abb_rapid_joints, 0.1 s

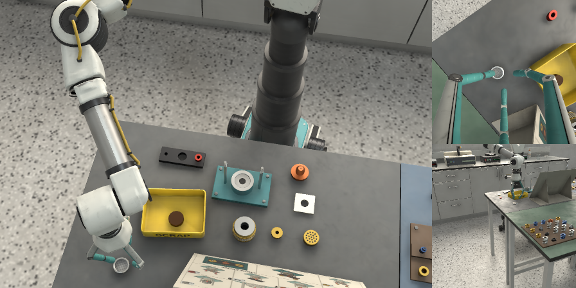R joints 74 30 -101 72 82 -68 -87, 660 -213 834, -1 1 -100, -65 76 1, 49, tips 0 -31 199, 27 16 200, -27 15 199. Torso joints 477. Base. Camera 941 133 2065, -46 -17 -87, -33 94 -1
MoveAbsJ [74.2,30.4,-100.5,71.6,82.4,-68.1,-86.8], vmax, fine, tool0;
g_MoveTo 49.3;
Set_thumb [0.0,-31.2,199.1];
Set_index [26.8,15.7,199.7];
Set_middle [-26.8,15.5,199.3];
Set_torso [476.6];
Set_base [0.0,0.0,0.0];

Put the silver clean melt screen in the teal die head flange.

MoveAbsJ [72.5,27.1,-101.0,63.4,83.5,-65.8,-89.9], vmax, fine, tool0;
Set_thumb [0.0,-31.2,199.0];
Set_index [26.7,15.8,199.8];
Set_middle [-26.6,16.0,199.2];
Set_base [0.1,-0.1,0.0];
